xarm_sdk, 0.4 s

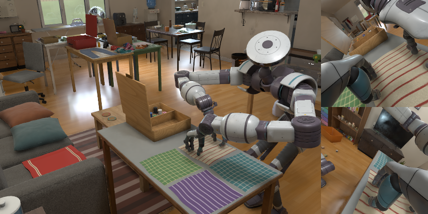R 524 46 29, 0 1 -100, -21 98 1, 40, tips 21 28 153, 30 88 155, 6 89 154. L 706 74 28, 1 -1 -100, -20 98 -1, 40, tips 21 -28 153, 30 -88 155, 6 -89 154. Base. Camera 1440 1294 915, -36 -84 -40, -91 41 -3
right.set_servo_cartesian([523.9, 45.8, 28.8, 179.5, 0.1, -168.2])
right.set_gripper_position(289)
right.move_thumb(21.1, 27.6, 152.9)
right.move_index(29.7, 88.2, 154.7)
right.move_middle(5.9, 88.7, 154.1)
left.set_servo_cartesian([705.7, 73.5, 27.8, -179.3, 0.7, -168.4])
left.set_gripper_position(287)
left.move_thumb(20.8, -27.9, 153.0)
left.move_index(30.0, -88.2, 154.7)
left.move_middle(5.9, -88.7, 154.3)
base.move(0.0, 0.0, 0.0)

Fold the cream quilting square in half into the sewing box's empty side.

right.set_servo_cartesian([525.9, 28.0, 25.1, 179.0, -0.1, -168.2])
right.set_gripper_position(292)
right.move_thumb(21.3, 27.4, 152.9)
right.move_index(29.7, 88.4, 154.2)
right.move_middle(5.9, 88.9, 154.2)
left.set_servo_cartesian([704.6, 77.1, 26.4, -179.3, 0.7, -168.4])
left.set_gripper_position(289)
left.move_thumb(20.9, -27.6, 153.1)
left.move_index(30.0, -88.3, 154.6)
left.move_middle(5.9, -88.8, 154.3)
base.move(0.3, -0.1, 0.0)
